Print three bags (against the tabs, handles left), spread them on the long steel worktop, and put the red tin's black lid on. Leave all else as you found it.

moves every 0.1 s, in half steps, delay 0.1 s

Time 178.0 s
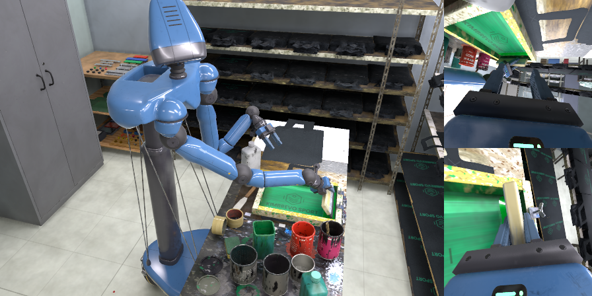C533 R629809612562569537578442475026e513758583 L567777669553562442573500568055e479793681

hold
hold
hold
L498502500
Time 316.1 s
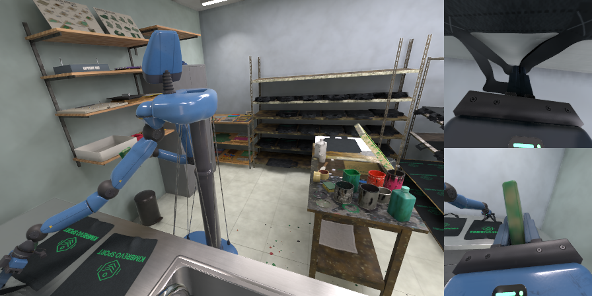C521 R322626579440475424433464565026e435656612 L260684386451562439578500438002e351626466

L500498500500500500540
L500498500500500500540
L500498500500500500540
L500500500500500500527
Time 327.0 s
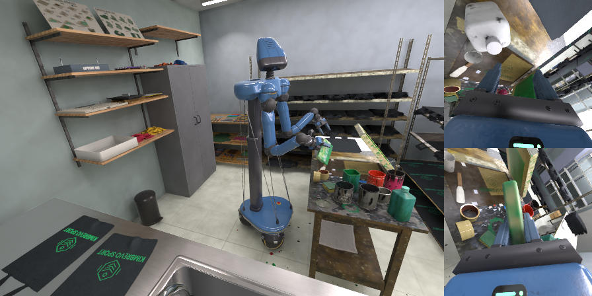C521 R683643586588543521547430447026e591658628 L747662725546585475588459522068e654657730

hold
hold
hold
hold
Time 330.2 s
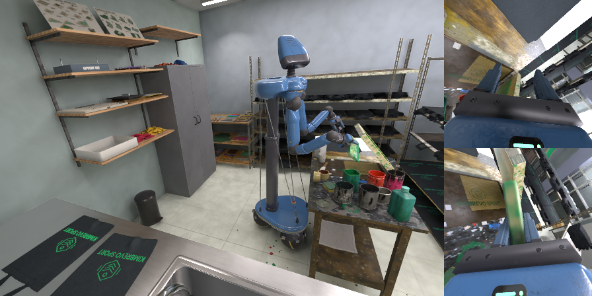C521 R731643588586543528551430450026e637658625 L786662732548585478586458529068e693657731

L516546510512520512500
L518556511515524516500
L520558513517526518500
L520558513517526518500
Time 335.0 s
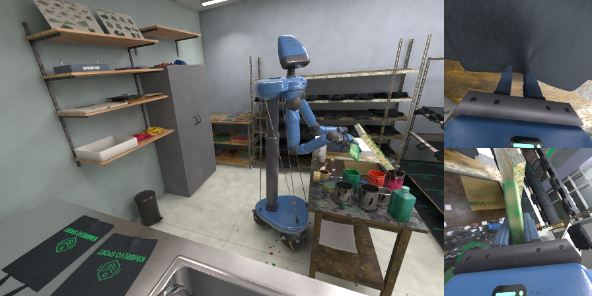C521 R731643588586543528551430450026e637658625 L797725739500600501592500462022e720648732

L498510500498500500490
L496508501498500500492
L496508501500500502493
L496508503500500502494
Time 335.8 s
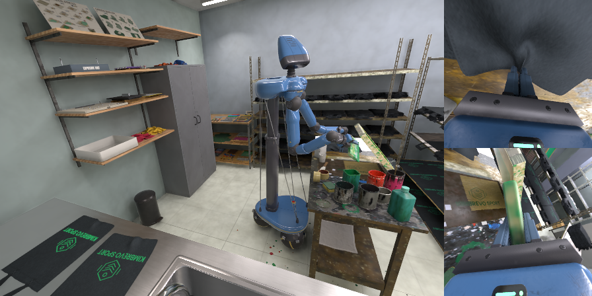C521 R731643588586543528551430450026e637658625 L798725739500600500592500462007e720648732

hold
L497502496492500503500
L496492488483500507500
L497482480475500508500
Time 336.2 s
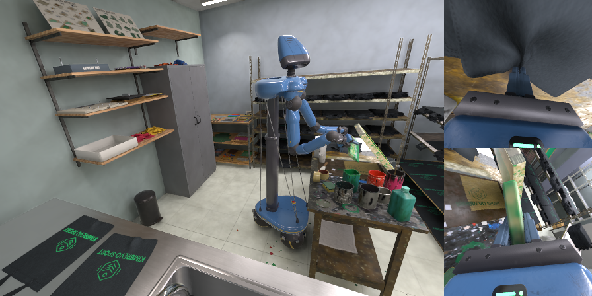C521 R731643588586543528551430450026e637658625 L797725738499600496592500462002e721648732

L498470476467500511500
L498466472463500512500
L499464470465498512500
L498466452465496510500
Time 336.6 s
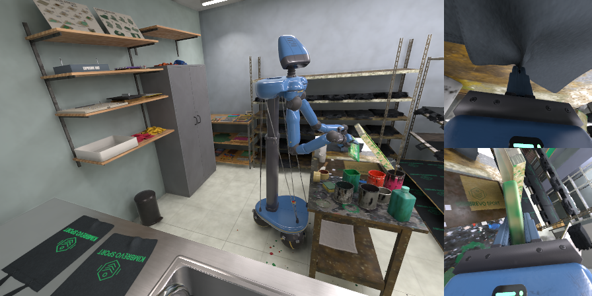C521 R732643588586543528551430450026e637658625 L797719732491596472593498462002e725645736

L501468429467490509500
L501478409475484508500
L502484396481480505500
L499490391486480502500
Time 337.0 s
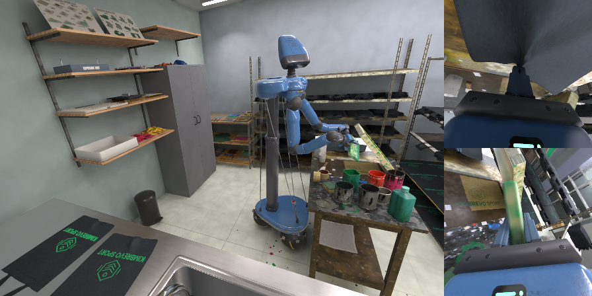C521 R732643588586543527551430451026e637658625 L797713715489587451596497472002e727644735

L497492391490480502500
L489494394492484501500
L481496396492488501500
L472500399494492501500
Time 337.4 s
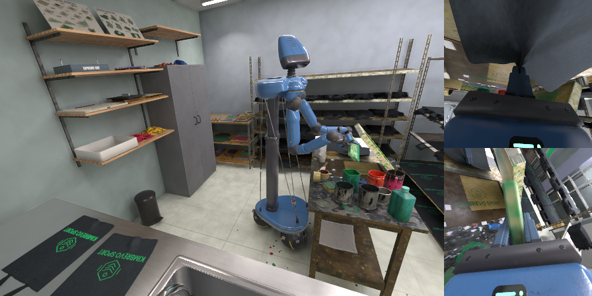C521 R732643588586543528551430450026e637658625 L796712691494583444599497485002e721647728

L464500401
L460500403
L456500404
L456500404
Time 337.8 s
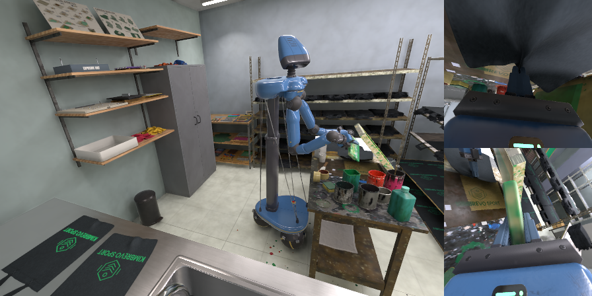C521 R732643588586543528551430450026e637658625 L788712669496582443599497488002e714651721

L456500404
L456500406
L456500406
L454500406
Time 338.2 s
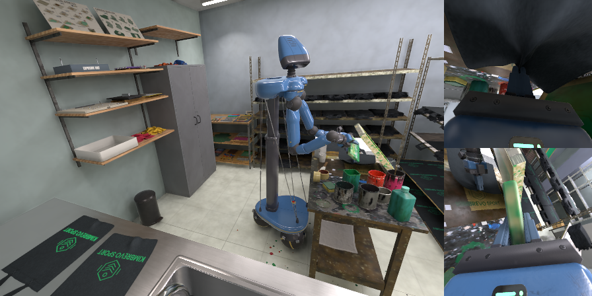C521 R732643588586543528551430450026e637658625 L778712647496582443599497488002e709652715

L451500409
L453500422
L462500441
L476500465
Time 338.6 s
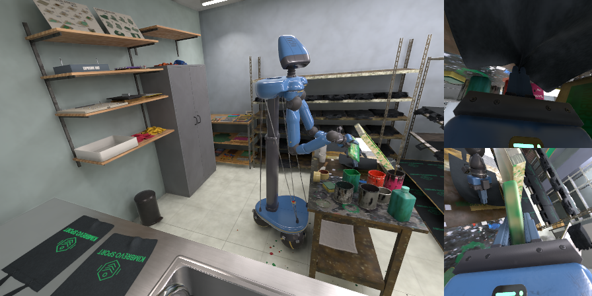C521 R732643588586543528551430450026e637658625 L768712629496582443599496488002e706652709

hold
hold
hold
hold
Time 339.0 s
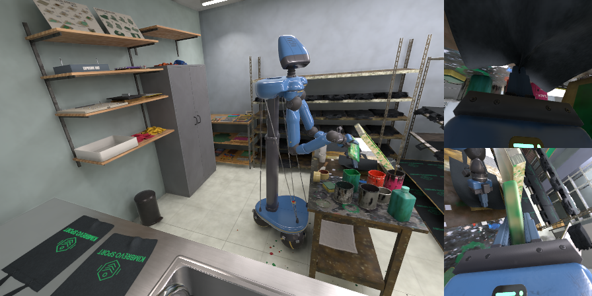C521 R732643588586543528551430450026e637658625 L766712626496582443599497488002e705652707

hold
L490504485
L481510473
L482512466498498500500
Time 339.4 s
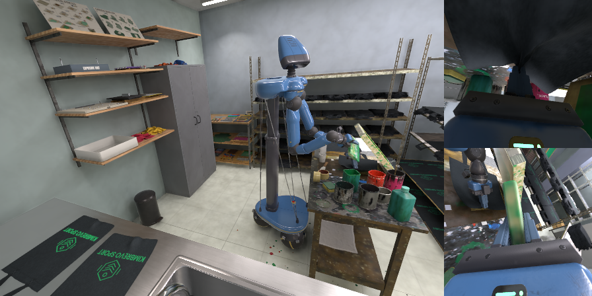C521 R732643588586543528551430450026e637658625 L764713624496582443599497488002e705652707

L488514463496498501500
L494514464496500501500
L499514472496500501500
L500508486
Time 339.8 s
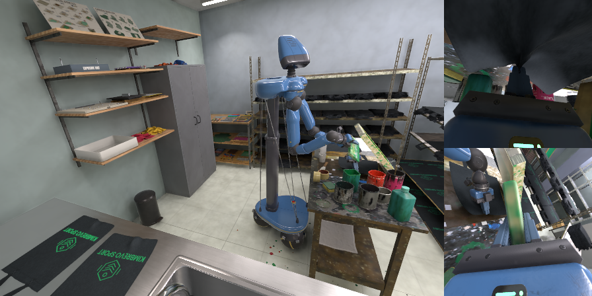C521 R732643588586543528551430450026e637658625 L762717616495580441599497488002e706650703

hold
hold
hold
L500500500
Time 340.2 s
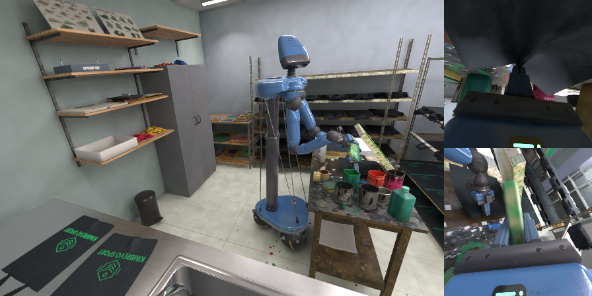C521 R732643588586543528551430450026e637658625 L762717615496580440599497489002e707649702

hold
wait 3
L500498500498500500540
L500498500498500500540
L500500500500500498540
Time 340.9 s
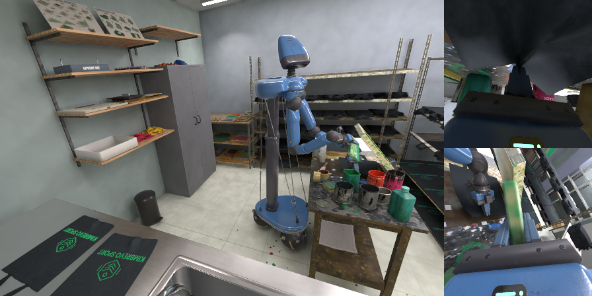C521 R732643588586543528551430450026e637658625 L762717615495580440599497488002e707649702

L500500500500500498540
L498500500500500500540
L498500502500500500538
hold
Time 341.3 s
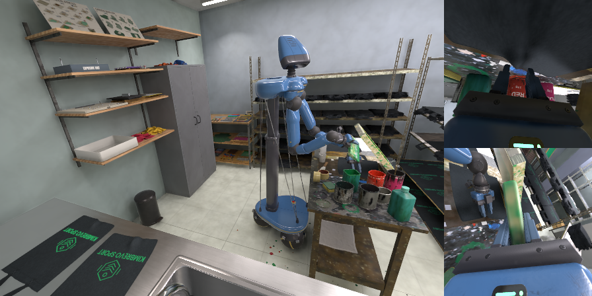C521 R732643588586543528551430450026e637658625 L762717615496580440599496489042e707650702

L500498500
hold
hold
L498494502502506498500
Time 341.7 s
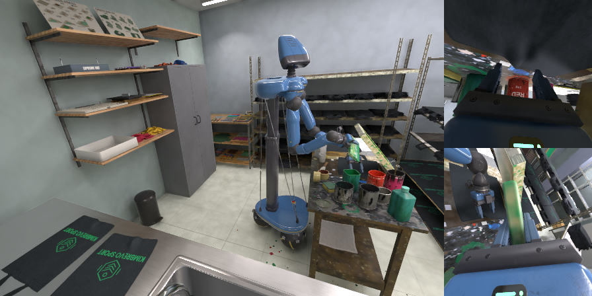C521 R732643588586543528551430450026e637658625 L762717615496580440599496489066e707650702

L493482509505514493500
L490470514506522487500
L487462518508528485500
L482460529514524484500
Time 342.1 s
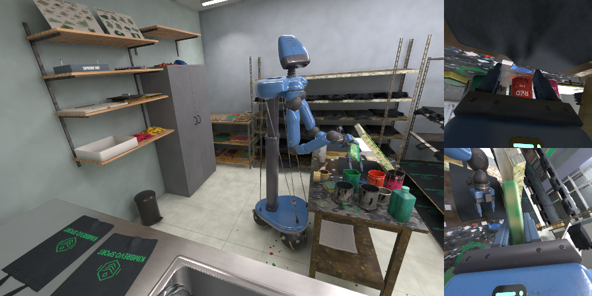C521 R732643588586543528551430450026e637658625 L761714616495582442597491478066e706650703

L477466544521514482500
L477478556526502486500
L478490562529488489500
L476496565529480491500
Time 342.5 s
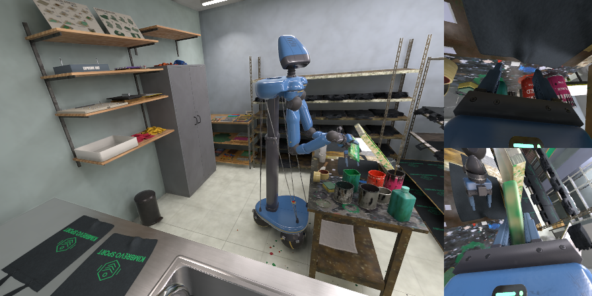C521 R732643588586543528551430450026e637658625 L757706626499590456593484466066e699653707

L476498567529476493500
L476498567529476493500
L478498566531476491500
L478496564529476491500
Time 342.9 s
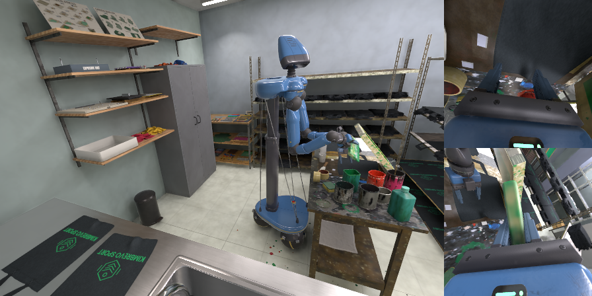C521 R732643588586543528551430450026e637658625 L751706640511597477596484478066e692656713

L478496564527474494500
L484498561522470496528
L490498552514466498500
L497498543508464499500
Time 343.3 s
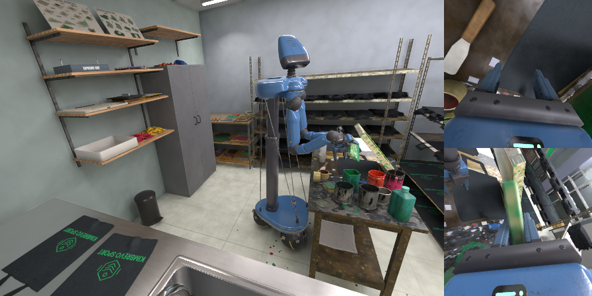C521 R732643588586543528551430450026e637658625 L747705654518598500598482495066e687657716

L503500532500464500500
L506500525494464501500
L509500521490464502500
L511500518490464500500
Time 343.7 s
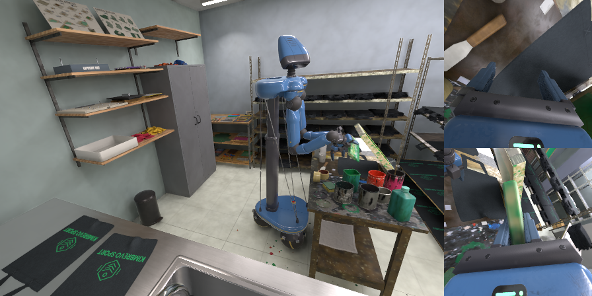C521 R732643588586543528551430450026e637658625 L747705662517598506596482522094e686658719

L511502516490464500500
L511502516488464502500
L511500516488464502500
L511500516490464500500
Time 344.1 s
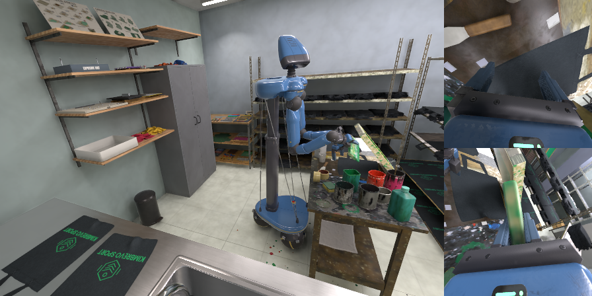C521 R732643588586543528551430450026e637658625 L750705666515599502586486549094e685658721

L511500516490464500500
L511500516490466500500
L511500516490466500500
L511500516488464502500
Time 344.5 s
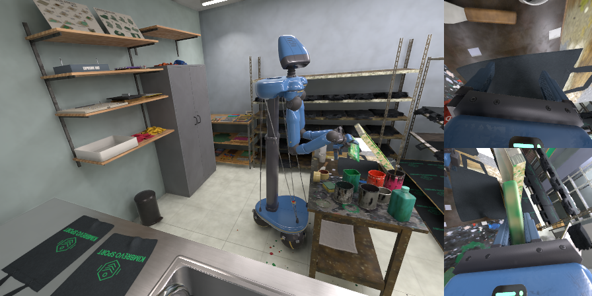C521 R732643588586543528551430450026e637658625 L752705670515599498569491572094e684658723

L511500518488464502500
L511500516490468500500
L508500513494474499500
L505500507496484501500
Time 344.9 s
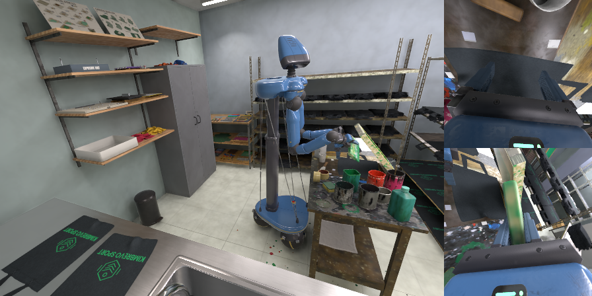C521 R732643588586543528551430450026e637658625 L755705673516599494547498588094e682658725

L503500504498494500500
hold
hold
hold
hold
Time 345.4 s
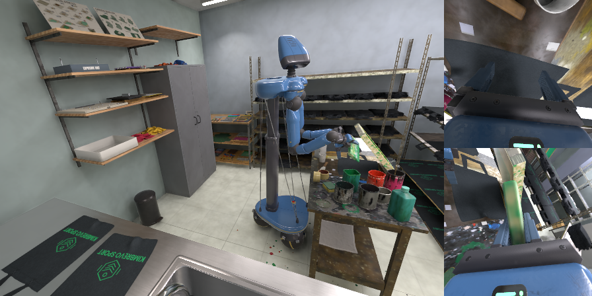C521 R732643588586543528551430450026e637658625 L756705674516598493540500591094e682658725

L523510502500502500500
L547524505500506500500
L564540506500508500500
L566550506500508500500
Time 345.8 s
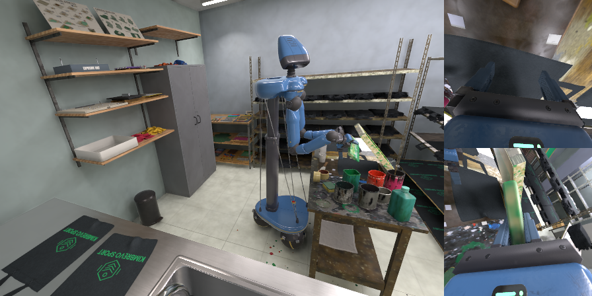C521 R731643588586543528551430450026e637658625 L763709675516598492543500590094e685658723

L543558503
L516560501
L500548502
L496530501
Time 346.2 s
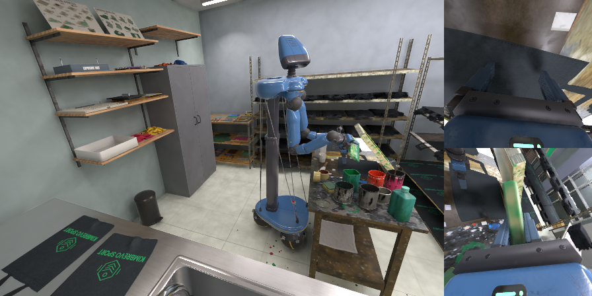C521 R732643588586543528551430450026e637658625 L771722675515599492546500589094e692657720

L488514502500496500500
L478504502500492500500
L472504502500490500500
L470504503500490500500
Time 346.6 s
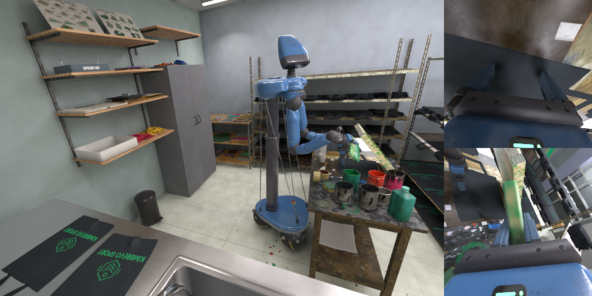C521 R732643588586543528551430450026e637658625 L768724675516598492542500591094e691657720

L468504503500490502500
L466504503500490502500
L468504503500490502500
L472504502500490502500
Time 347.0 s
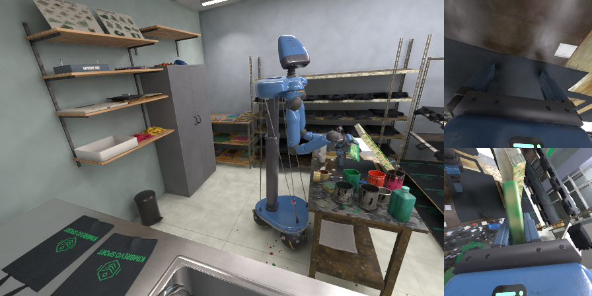C521 R732643588586543528551430450026e637658625 L762724676517598494535500594094e686658723

L480504503
hold
hold
hold
hold
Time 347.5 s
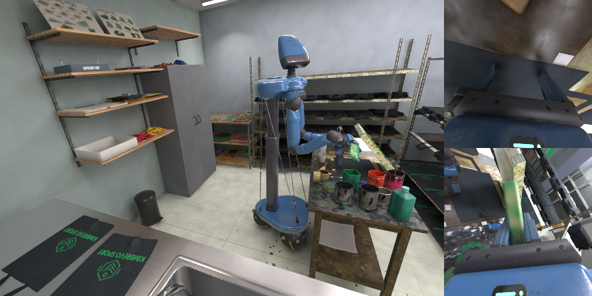C521 R732643588586543528551430450026e637658625 L760724676517598494532500595094e684658724

L494476499
L492452491500500502490
L485456456500502500460
L473476421500504500460
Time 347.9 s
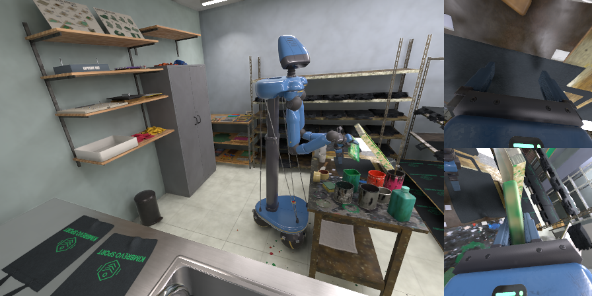C521 R732643588586543528551430450026e637658625 L758718674516598494532500595094e683658724

L468488404500506500460
L466496402500508500500
L466500402500508500467
L468502402498506500500
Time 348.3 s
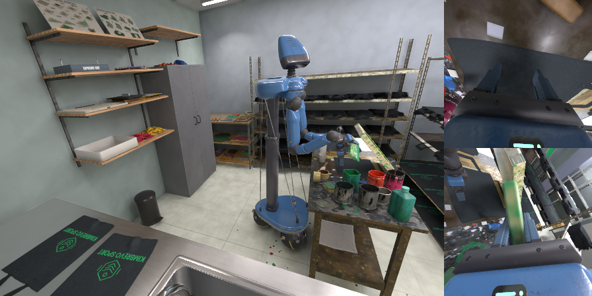C521 R732643588586543528551430450026e637658625 L751716653517598494537499593061e688657717

L469506410498506502500
L473514423
L484524454498502500500
L493530483
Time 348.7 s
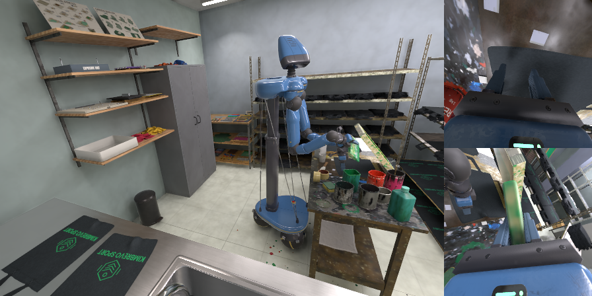C521 R732643588586543528551430450026e637658625 L745719634516599494540500592049e692655706

L500530500
L498526502500502500500
L488514500
L477504498500502500500
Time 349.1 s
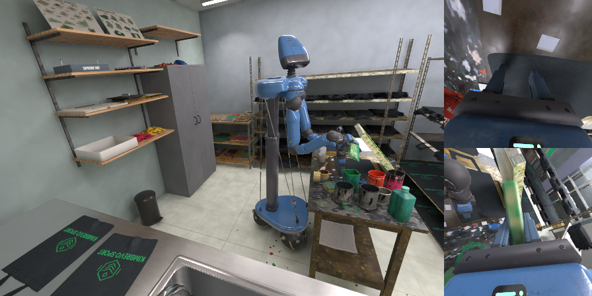C521 R732643588586543528551430451026e637658625 L744724633516598493541500591049e693654704

L473504498500502500500
L473504498500502500500
L482504501
hold
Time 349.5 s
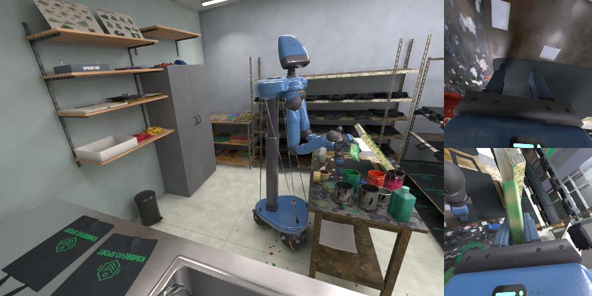C521 R732643588586543528551430450026e637658625 L740724633517598493542500591050e691655705

hold
hold
hold
L496478503
L496450503500500500516
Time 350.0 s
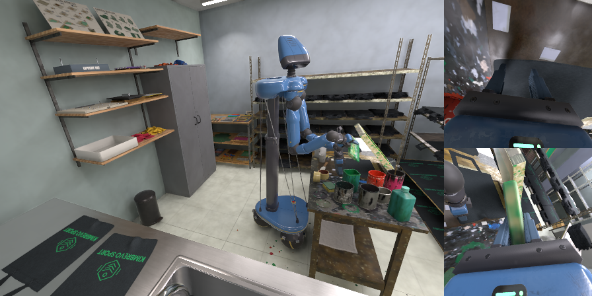C521 R732643588586543528551430450026e637658625 L739724633516598493542500591049e690655706

L499422504495502493500
L500406510492504487500
L500400512491504483500
L502400512491504479500
